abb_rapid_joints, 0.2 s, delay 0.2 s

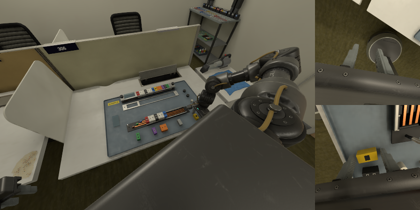R joints 83 84 -127 119 -51 -20 -139, 265 -507 28, -1 0 -100, 97 -23 0, 60. L joints 118 55 -129 139 -68 -1 169, 360 350 207, 0 0 -100, 0 -100 0, 42. Torso joints 739. Base. Head -36 53. Camera 111 -44 687, 49 -36 -80, -59 -81 0
T_ROB_R: MoveAbsJ [83.0,84.2,-126.6,119.4,-51.0,-20.4,-138.5], vmax, fine, tool0;
T_ROB_R: g_MoveTo 59.6;
T_ROB_L: MoveAbsJ [118.5,54.8,-129.3,139.1,-67.9,-0.7,168.7], vmax, fine, tool0;
T_ROB_L: g_MoveTo 41.8;
Set_torso [739.0];
Set_base [0.0,0.0,0.0];
Set_head [-36.1,52.8];

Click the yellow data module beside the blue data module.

T_ROB_R: MoveAbsJ [82.8,84.2,-126.6,119.4,-50.7,-20.6,-138.7], vmax, fine, tool0;
T_ROB_R: g_MoveTo 19.6;
T_ROB_L: MoveAbsJ [118.5,54.8,-129.3,139.1,-67.9,-0.8,168.7], vmax, fine, tool0;
